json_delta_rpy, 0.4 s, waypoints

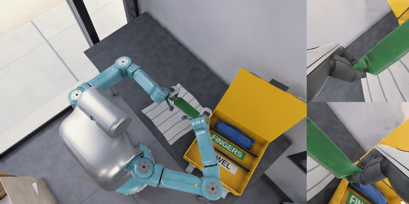R 514 -246 178, 0 0 -100, 99 16 0, 0, tips 16 35 126, 21 49 125, 6 49 126. L 488 -40 178, 0 -1 -100, -100 -8 0, 0, tips 17 -38 125, 21 -53 126, 6 -46 125. Base. Camera 85 -363 1339, 24 31 -92, 72 -69 -4

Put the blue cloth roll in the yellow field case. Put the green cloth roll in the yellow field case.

{"right": {"position": {"x": 0.5, "y": -0.5, "z": -0.2}, "thumb": {"thumb_x": 2.6, "thumb_y": 35.2, "thumb_z": -16.0}, "index": {"index_x": -3.0, "index_y": -21.9, "index_z": -11.1}, "middle": {"middle_x": -1.1, "middle_y": -11.2, "middle_z": -6.3}}, "left": {"position": {"x": 0.5, "y": -0.3, "z": -0.1}, "thumb": {"thumb_x": 2.2, "thumb_y": -32.3, "thumb_z": -15.3}, "index": {"index_x": -1.9, "index_y": 21.8, "index_z": -10.8}, "middle": {"middle_x": -0.7, "middle_y": 10.1, "middle_z": -5.9}}, "base": {"forward": -1.5, "left": -7.8, "turn_left": 0.1}}
